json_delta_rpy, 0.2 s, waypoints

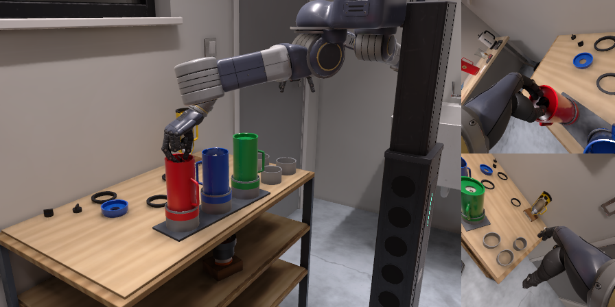R 393 -308 348, -2 -2 -100, 93 37 -2, 96, tips 15 -12 123, 24 106 124, 6 107 125, -10 40 66, -22 40 59. L 445 314 237, -1 1 -100, -47 -88 -1, 20, tips 15 -29 124, 23 -65 125, 6 -64 125, -10 -41 66, -22 -39 59. Base. Camera -345 1141 615, 56 -77 -31, -81 -59 -1

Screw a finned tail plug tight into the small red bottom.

{"right": {"position": {"x": 0.5, "y": 0.0, "z": -0.2}, "thumb": {"thumb_x": -0.4, "thumb_y": 0.3, "thumb_z": 0.1}, "index": {"index_x": 0.6, "index_y": 0.6, "index_z": -0.2}, "ring": {"ring_x": 0.0, "ring_y": -0.1, "ring_z": 0.0}, "little": {"little_x": 0.2, "little_y": 0.0, "little_z": 0.0}}, "left": {"position": {"x": 0.6, "y": 0.0, "z": -1.8}, "rotation": {"roll": 0.0, "pitch": 0.2, "yaw": -0.1}, "thumb": {"thumb_x": 0.0, "thumb_y": -0.1, "thumb_z": 0.0}, "index": {"index_x": 0.0, "index_y": 0.1, "index_z": 0.0}, "middle": {"middle_x": 0.0, "middle_y": 0.1, "middle_z": 0.0}, "ring": {"ring_x": 0.0, "ring_y": 0.0, "ring_z": 0.2}, "little": {"little_x": 0.8, "little_y": -0.1, "little_z": -0.5}}}
